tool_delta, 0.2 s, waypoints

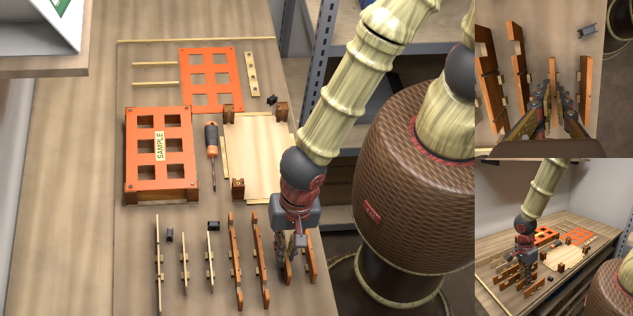R 163 1161 753, 0 100 0, 99 0 10, 7. Base. Camera 1208, 4 75 66, 100 -5 0

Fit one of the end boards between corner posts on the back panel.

R500499475500500500493 B500500500
